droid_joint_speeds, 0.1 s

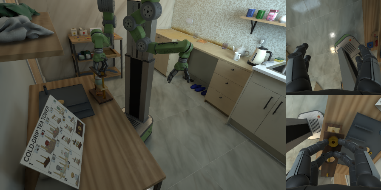R joints -31 -36 70 81 114 154 155, 351 -34 258, 0 -1 -100, 99 -16 0, 21, tips 18 -18 146, 18 19 146, -18 6 142, -18 -6 142. L joints 96 -58 83 79 49 -133 85, 53 464 237, 0 0 -100, 67 -74 0, 126, tips 18 74 147, 18 -74 147, -18 -74 147, -18 74 147. Torso joints 834. Base. Camera 1074 766 791, -71 -42 -57, -54 84 7

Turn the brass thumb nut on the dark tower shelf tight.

[0.00, 0.00, 0.00, 0.00, 0.00, 0.00, 0.00, 0.95, -0.001, -0.054, 0.023, -0.010, 0.079, 0.031, 0.000, 0.026, 0.009, 0.000, -0.026, 0.009, 0.00, 0.00, 0.00, 0.00, 0.00, 0.00, 0.00, 0.00, 0.000, 0.000, 0.000, 0.000, 0.000, 0.000, 0.000, 0.000, 0.000, 0.000, 0.000, 0.000, 0.000, 0.000, 0.000, 0.00]
